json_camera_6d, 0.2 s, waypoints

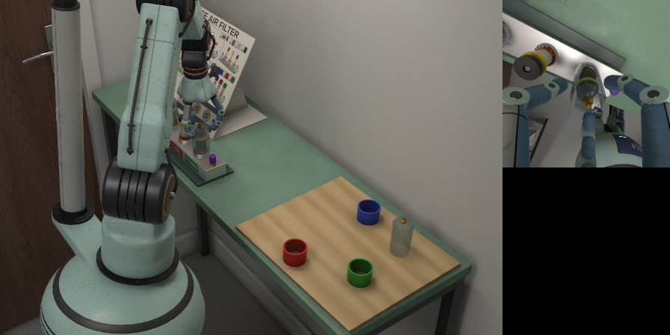R -132 -105 1865, 1 81 58, 52 49 -70, 54, tips 0 -35 146, 32 15 146, -28 21 146. Base. Camera 1991, -1 -81 -59
{"arm": {"position": [-0.132, -0.105, 1.865], "rotation": [0.854, -0.310, 0.418, 0.520, 0.491, -0.698], "gripper": 0.054, "thumb": [0.000, -0.035, 0.146], "index": [0.032, 0.015, 0.146], "middle": [-0.028, 0.021, 0.146]}, "base": [0.000, 0.000, 0.000]}

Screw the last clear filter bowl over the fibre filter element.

{"arm": {"position": [-0.132, -0.105, 1.866], "rotation": [0.847, -0.315, 0.429, 0.532, 0.488, -0.692], "gripper": 0.055, "thumb": [0.000, -0.035, 0.146], "index": [0.031, 0.016, 0.146], "middle": [-0.030, 0.018, 0.146]}, "base": [0.000, 0.000, 0.000]}
